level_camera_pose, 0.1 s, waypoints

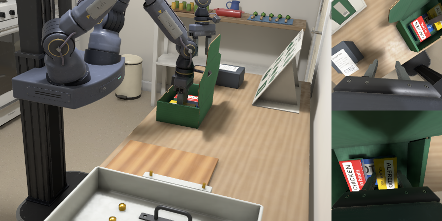R 96 596 1423, 0 100 0, -31 0 -95, 57. L 182 465 1708, 6 99 -13, -85 -2 -53, 50. Base. Camera 644, 2 40 92, 100 -6 0
R524649606500600500469500405057 L546616677506599487415498447050 B500500500

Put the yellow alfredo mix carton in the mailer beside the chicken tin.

R524651606500600500469500405076 L546616677506599487416499446050
